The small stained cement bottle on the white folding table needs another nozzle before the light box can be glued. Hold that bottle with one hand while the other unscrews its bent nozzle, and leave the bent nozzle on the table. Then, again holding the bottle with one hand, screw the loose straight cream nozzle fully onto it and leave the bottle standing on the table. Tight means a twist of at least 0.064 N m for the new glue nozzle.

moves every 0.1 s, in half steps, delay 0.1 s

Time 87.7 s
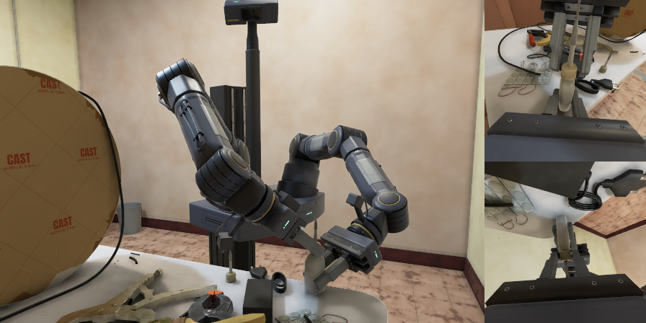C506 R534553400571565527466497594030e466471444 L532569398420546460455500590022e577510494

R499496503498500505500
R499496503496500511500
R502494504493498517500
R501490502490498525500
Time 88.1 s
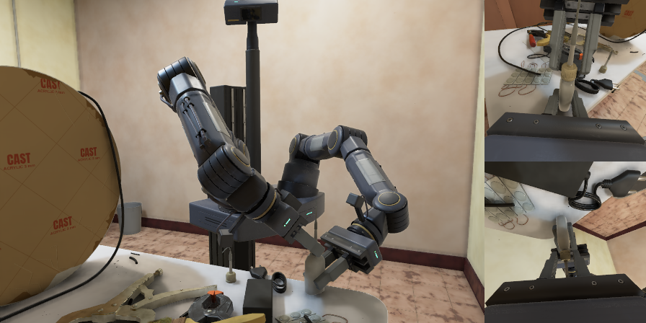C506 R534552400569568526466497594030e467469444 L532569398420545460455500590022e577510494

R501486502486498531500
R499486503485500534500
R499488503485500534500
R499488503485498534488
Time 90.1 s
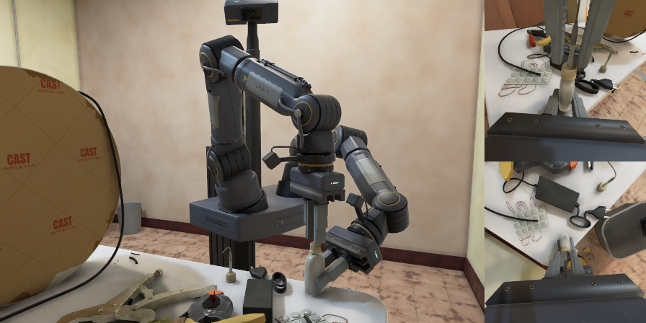C506 R534549399500600500464500593014e489455455 L532569398420545460455500590022e577510494

hold
hold
hold
R499498503500546500500
R499498503500592500500
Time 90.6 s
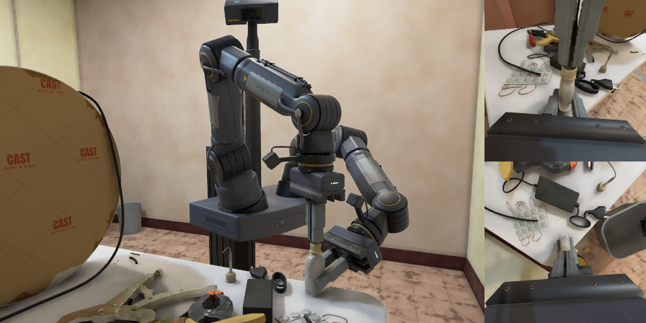C506 R534549399500600500467500594004e489455455 L532569398420546460455500589022e577510494

R499498503501610502500
R501498502501610502500
R501498502500612500500
R499500503500610500500
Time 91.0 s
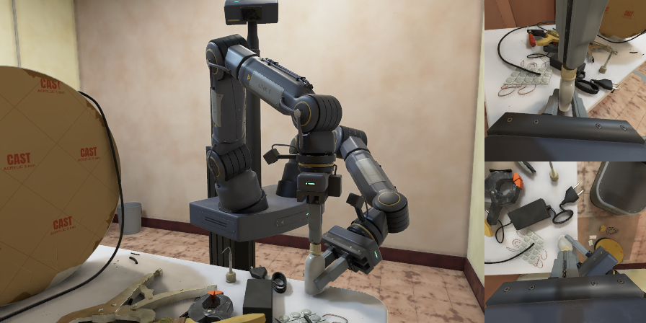C506 R534549399500600500545500589004e493454456 L532569398420546461455499589022e577510494

R499500503500612500500
R499498503500612500500
R501498502500612500500
R501498502502612499500
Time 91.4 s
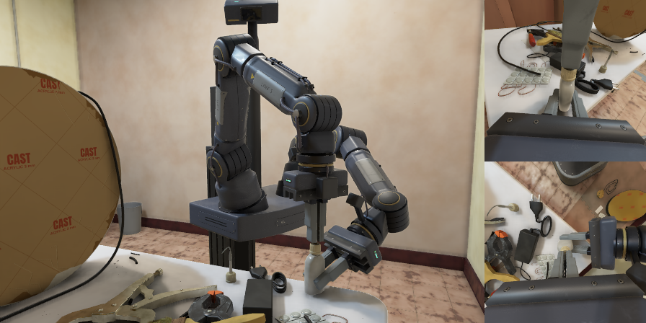C506 R534549400500600499596500527004e497453459 L532569399420546461455499590022e577510494

R501498502502612499500
R499498503500612500500
R499498503500612500500
R499498503499612498500
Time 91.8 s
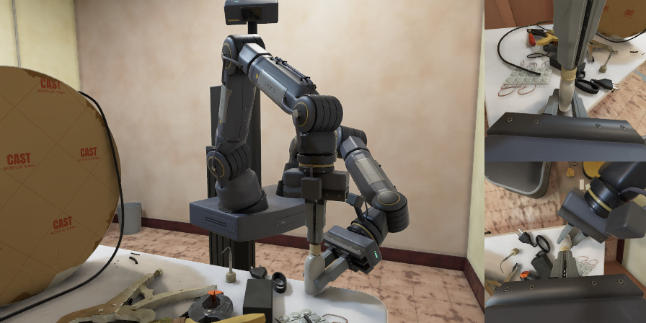C506 R534549399499600500585500447004e502452461 L532569399420546461456499590022e577510494

R501498502499610498500
R501498502500612500500
R501498502500612500500
R499498503499612498500
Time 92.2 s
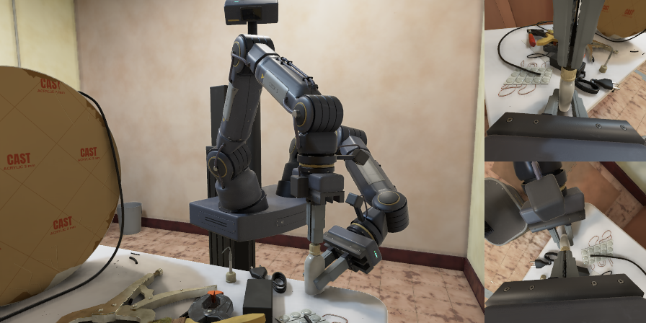C506 R534549399499600500530500404004e508452463 L532569398421546461455500590022e577510494

R500498504499614498500
R500498504499612498500
R502498504499612498500
R501498502499604498512
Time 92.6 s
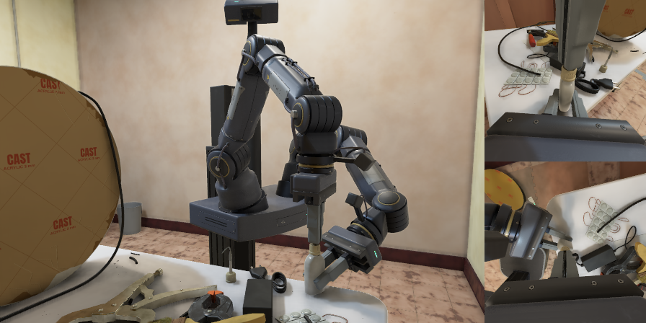C506 R534549399500600500441500419004e514452466 L532569398421546460456501590022e577510494

R501498502500566500500
hold
hold
hold
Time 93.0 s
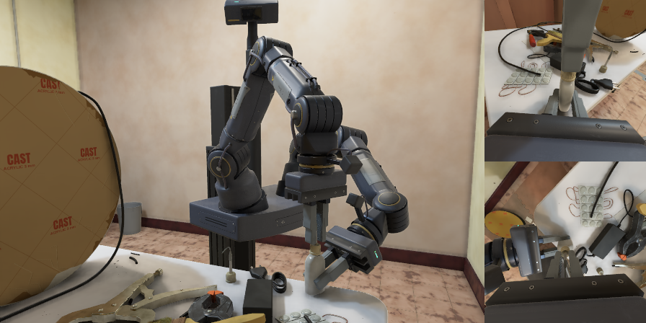C506 R534549399500600500414500449016e519453467 L532569398420545460455500590022e577510494

hold
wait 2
R499498503500456500500
R499498503500412500500
R499498503499396498500
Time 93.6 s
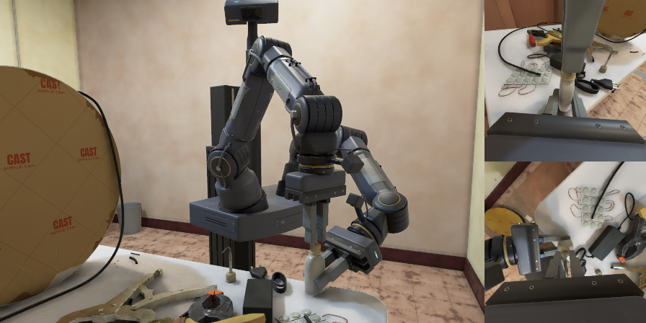C506 R534549399500600500422500438016e518453467 L532569398420545460455500590022e577510494

R499498503499392498500
R499498503500392500500
R502498504500392500500
R502498504500392500500
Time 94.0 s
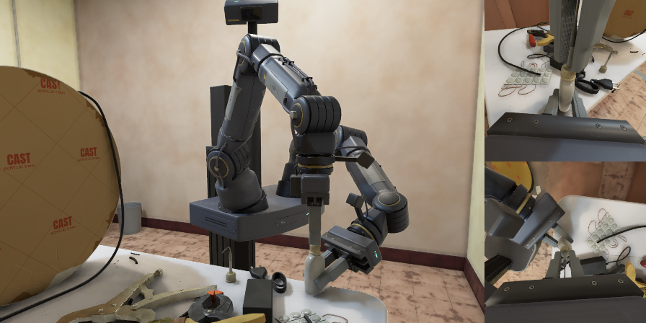C506 R534549399500600500489500401016e510452464 L532569398420546460455500590022e577510494

R499498503500392500500
R499498503500394500500
R501498502500392500500
R502498504500392500500
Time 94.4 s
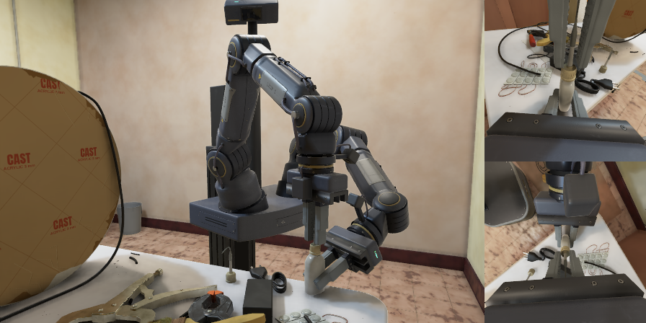C506 R534549400500600500555500417016e504452462 L532569398420545460455500590022e577510494

R501498502500392500500
R499498503500392500500
R499498503500390500500
R499498503500392500500
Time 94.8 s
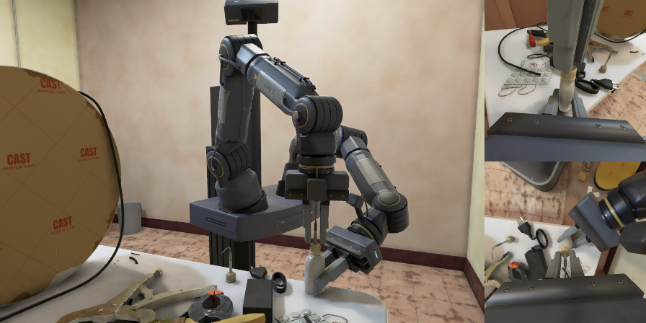C506 R534549399500600500600500491016e500453459 L532569398420545460455500590022e577510494

R499498503500394500500
R501498502500394500500
R501498502500394500500
R501498502500390500500
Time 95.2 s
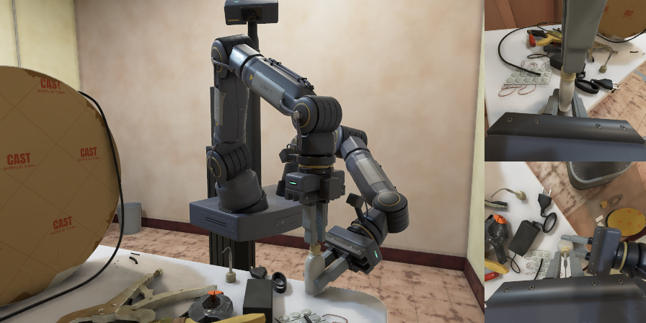C506 R534549400500600500576500565016e495454457 L532569398420545460455500590022e577510494

R499496503500390500500
R500496504500392500500
R502498504499394498500
R501500502500392500500
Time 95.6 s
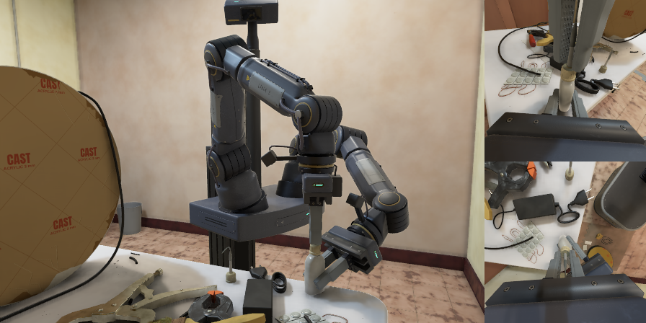C506 R534549400500600500505500600016e491455455 L532569398420545460455500590022e577510494

R499498503500400500500
R499498503500436500500
R499498503500476500500
hold
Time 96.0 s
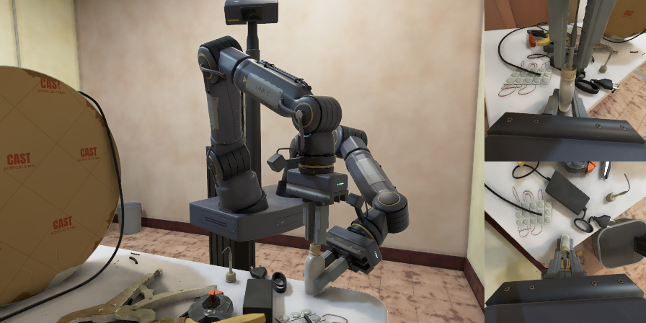C506 R534549400500600500443500582016e488456454 L532569398420545460455500590022e577510494

R501498502500500500484
hold
hold
hold
hold
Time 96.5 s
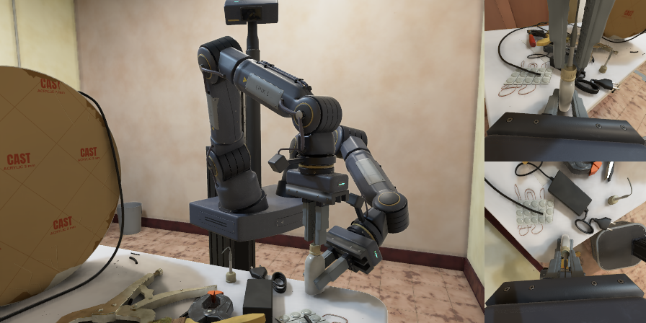C506 R534549399500600500441500581010e488456453 L532569398420545460455500590022e577510494

hold
hold
hold
R501498502497544499500
R501498502497586499500
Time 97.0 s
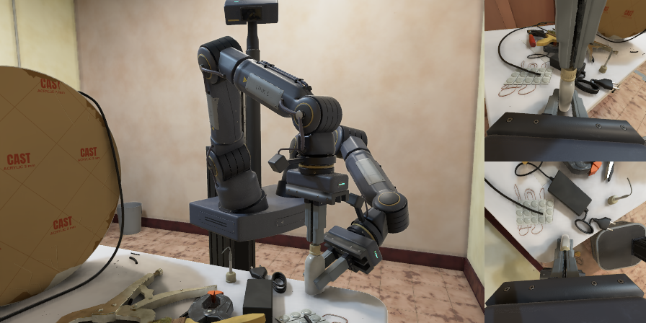C506 R534549399500600500443499582004e488456453 L532569398420545460455500590022e577510494

R501498502500604500500
R499498503500602500500
R499498503500604500500
R500498504500604500500
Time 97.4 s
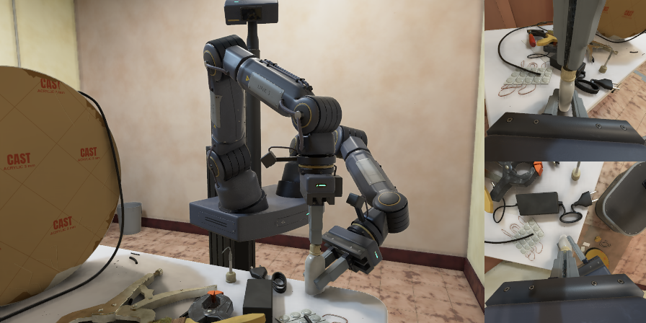C506 R534549399500600500516500599004e491455455 L532569399420546461456500590022e577510494

R502498504500604500500
R502498504500604500500
R501498502502602499500
R499498503502604499500
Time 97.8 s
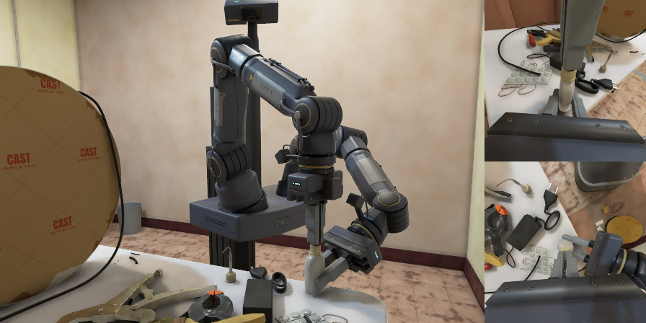C506 R534549399499600499580501561004e495453457 L532569399420546461456500590022e577510494

R499498503500606500500
R502498504499606498500
R502498504499602498500
R501498502499606498500
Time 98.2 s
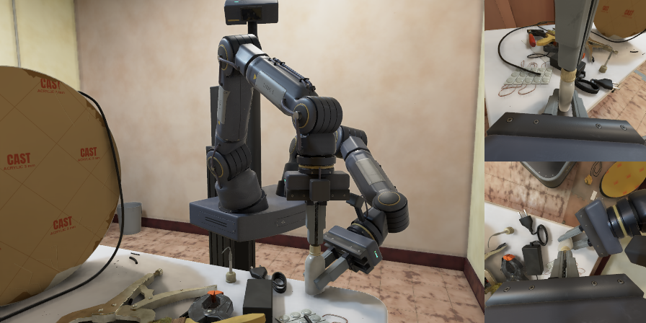C506 R534550399500600500599500488004e499453459 L532569398420546461455500590022e577510494

R501498502499604498500
R501498502499602498500
R501498502499602498500
R501498502499604498500
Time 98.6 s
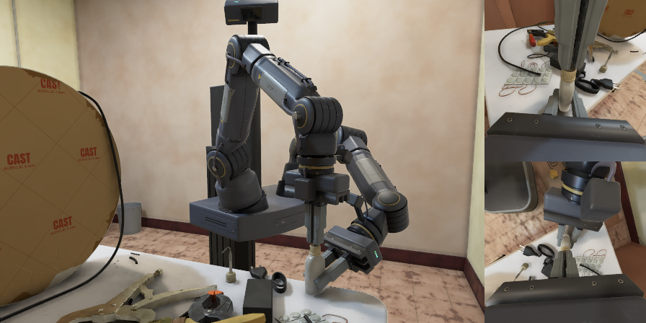C506 R534550399499600500563500422004e504452461 L532569398420546460455500590022e577510494

R501498502499604498500
R499498503499602498500
R499498503499604498500
R501498502500604500500
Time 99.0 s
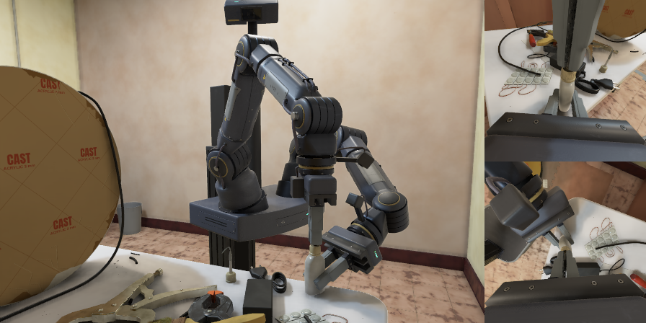C506 R534550399500600500490500401004e510452464 L532569398420546460456500590022e577510494

R501498502498602501500
R501498502498598501500
R499498503497562499500
hold
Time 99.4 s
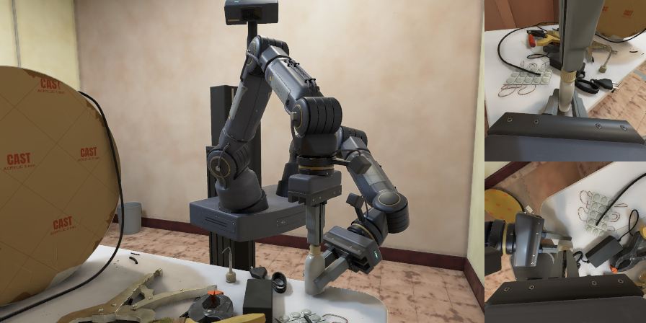C506 R534550400500600500428500431004e517453466 L532569399420545461456500590022e577510494

R499498503500504500500
hold
hold
R499498503500500500526 L501498502498500501532
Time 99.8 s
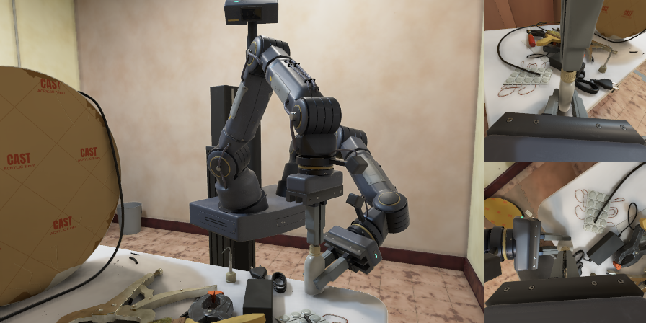C506 R534550399500600500425500434004e517453466 L532569399420546461456500590022e577510494

hold
hold
hold
hold
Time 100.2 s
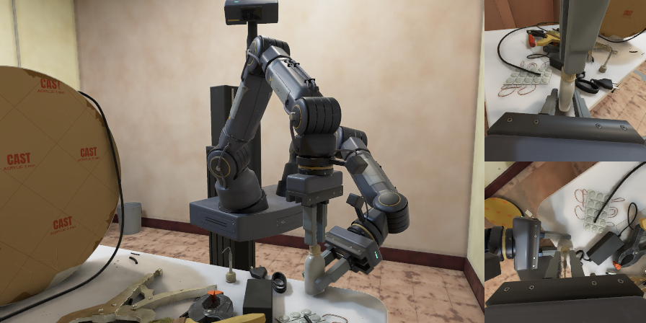C506 R534550399500600500425500434024e517453466 L532569398420545461456500590036e577510494

hold
R502494504500500500520 L502496504
R502482504 L508490507
R501462502 L519484513
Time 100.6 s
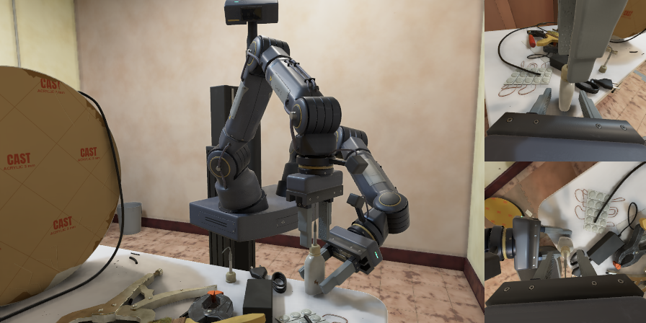C506 R534549400500600500425500434049e517453467 L532569399420545461456500590054e577510494

R499434503 L536472520
R500410504 L551460527
R494404516 L558450532
R488410530 L560444533
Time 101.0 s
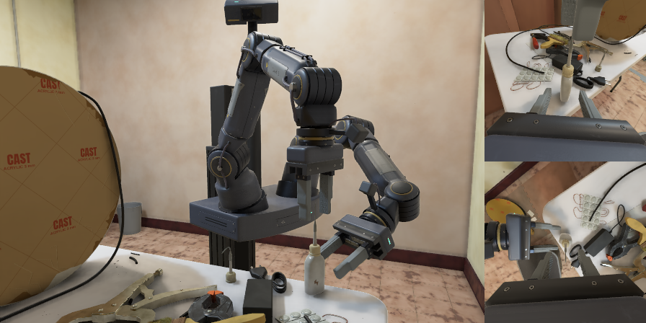C506 R534534400500600500425500434050e514449470 L541562403420545460456500590054e582503496

R480428552 L557444531
R474446566 L551448527
R476464560 L537458522
R483478544 L523472516
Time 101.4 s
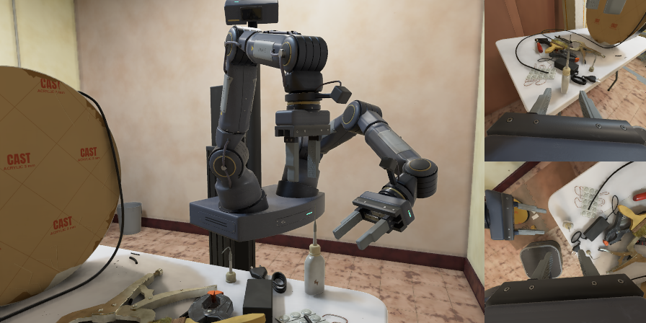C506 R529520411500600500425500434050e503442480 L552551409420545460456500590054e590492502

R492490524
L504496503
hold
R501498502
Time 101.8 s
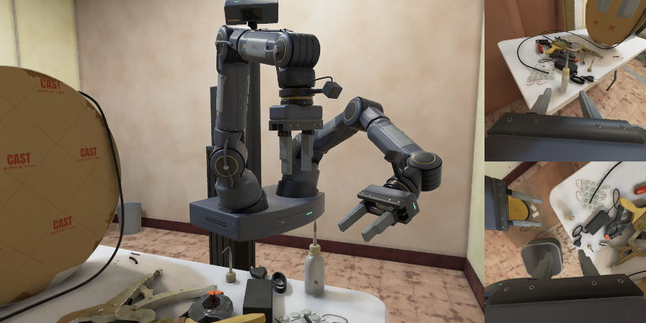C506 R528519415500600500425500434050e496440484 L554549410420545461456500590054e591489503

hold
hold
hold
hold
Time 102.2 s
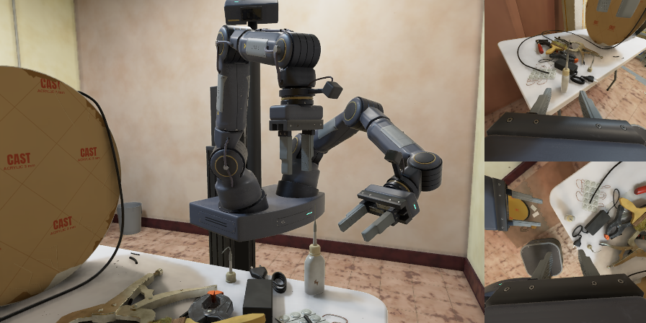C506 R528519415500600500425500434050e497440484 L554549410420545461456500590054e591489503

hold
hold
hold
hold
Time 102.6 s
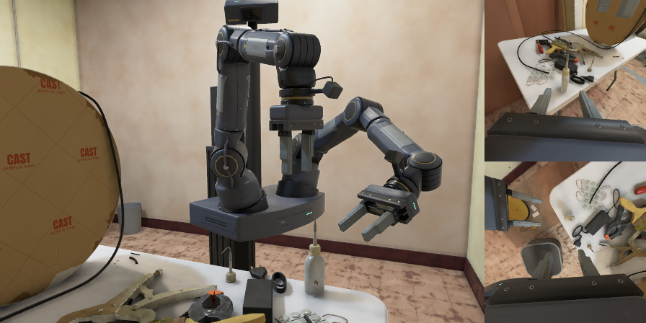C506 R528519415500600500425500434050e497440484 L554549410420545461456500590054e591489503

done
